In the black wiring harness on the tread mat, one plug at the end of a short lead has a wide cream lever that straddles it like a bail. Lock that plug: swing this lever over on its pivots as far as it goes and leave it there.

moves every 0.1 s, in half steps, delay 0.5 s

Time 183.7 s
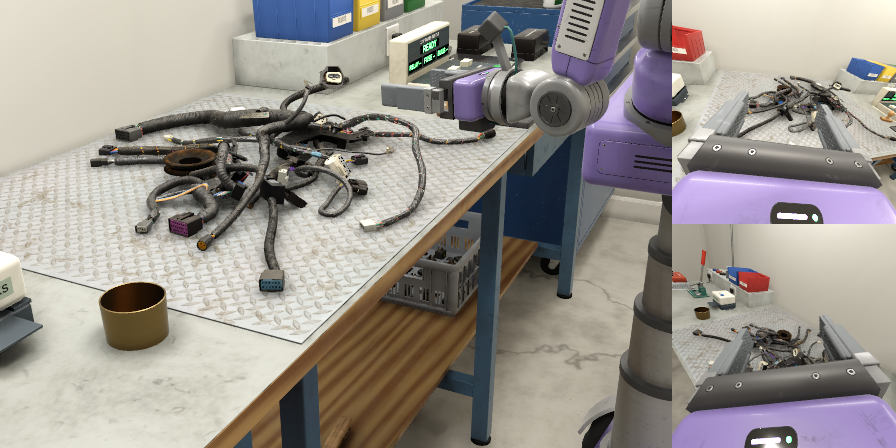C523 R544541628402507480479461590094e643475636 L521569520427507568568501573094e580491477

hold
L498506514499504497500
L497514538496510489500
L493522567492516483500
L490530589490520478500
L489536600487520475500
L490540603484520476492
L490540603484518476500
L488540602483514475490
L486540598483510475500
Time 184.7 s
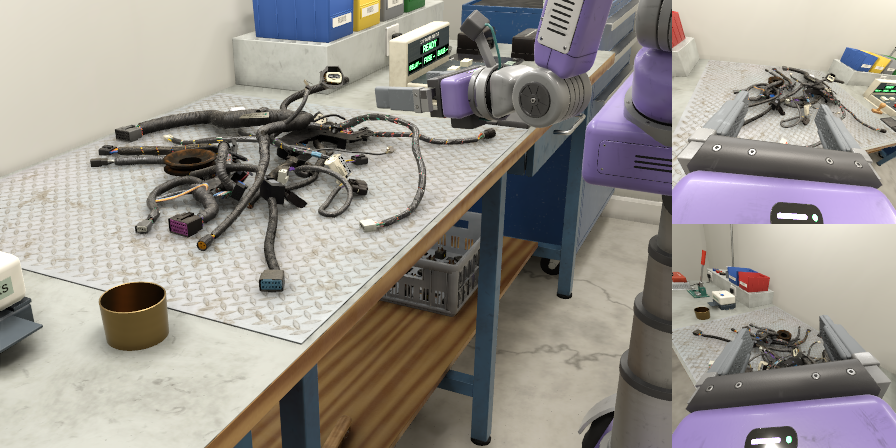C523 R544541628402507480479461590094e643475636 L519573533436518575575496566094e576491480

L486540598482506477491
L485542596482500477500
L485546594482496477491
L484548591483492475500
L484550591483488475494
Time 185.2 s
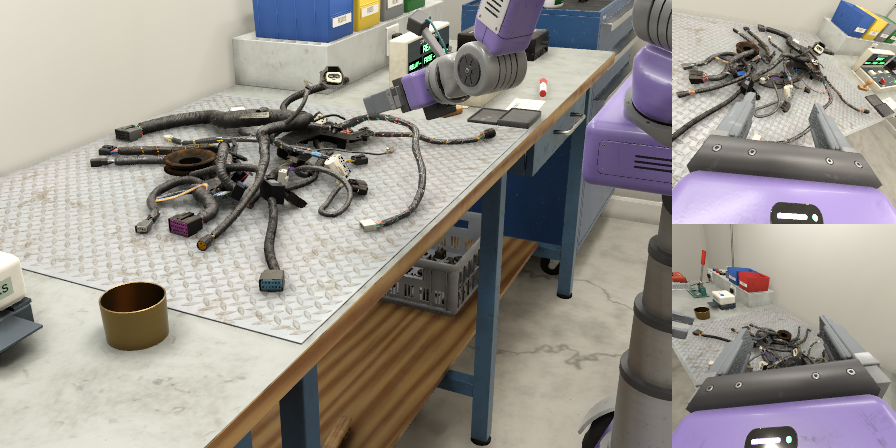C523 R544541628402507480479461590094e643475636 L516584560454542578582487555076e566493489

L483554589484484476500e464508624
L480558585484480476500e475508642
L477562577484478476500e486516642
L477566568486476477500e493528632
L479560552491480481500e495534602
